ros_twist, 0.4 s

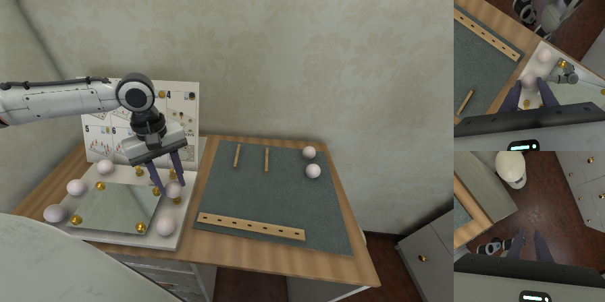R 355 -384 923, 0 0 -100, -35 -94 0, 27. L 352 302 921, -7 -12 -99, -86 51 0, 44. Base. Head 26 44. Camera 144 36 1345, 65 31 -70, 44 -90 0

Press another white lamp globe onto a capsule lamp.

right_twist: {linear: {x: 0.000, y: 0.000, z: 0.000}, angular: {x: 0.00, y: 0.00, z: 0.00}}
right_gripper: {position: 0.027}
left_twist: {linear: {x: 0.004, y: 0.001, z: -0.078}, angular: {x: 0.03, y: -0.01, z: -0.01}}
left_gripper: {position: 0.034}
cmd_vel: {linear: {x: 0.000, y: 0.000}, angular: {z: 0.000}}
head: {pan: 0.00, tilt: 0.00}
